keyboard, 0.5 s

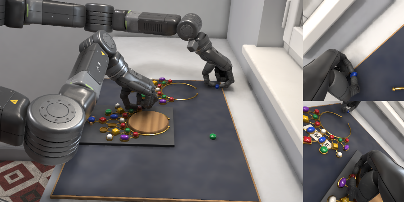R -29 473 802, 0 100 -1, 99 0 14, 3, tips 18 33 106, 18 58 108, 7 44 66, -10 42 59, -22 41 53. L 220 486 973, 0 100 0, -98 0 18, 2, tips 17 -35 107, 18 -60 108, 6 -43 74, -9 -40 66, -22 -40 59. Base. Camera 491, 0 48 88, 100 -1 0

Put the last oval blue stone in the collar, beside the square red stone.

R> d18 r20 s12 q1 z4 index 0 4 0 middle 0 0 4 ring 0 -1 2 little 0 0 2 L> a1 r9 x2 thumb 1 -4 -3 index 1 2 -3 middle 0 0 -3 ring 0 0 -2 little 0 0 -3
